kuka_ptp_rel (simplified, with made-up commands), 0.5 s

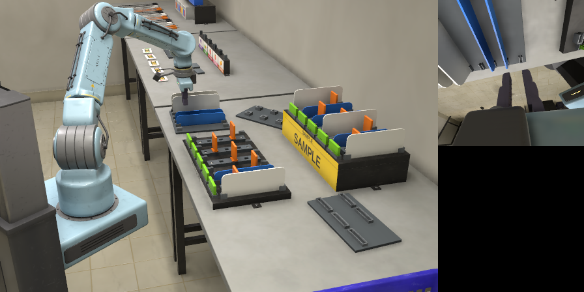R joints -45 48 -46 86 16 74 6, 607 175 116, 0 -1 -100, -59 -81 1, 18. Torso joints 467. Base. Camera -619 -1114 765, 67 61 -42, 67 -74 -1

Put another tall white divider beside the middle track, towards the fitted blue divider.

PTP_REL {A1 3.19, A2 12.20, A3 2.71, A4 -31.09, A5 -6.16, A6 18.28, A7 9.49}
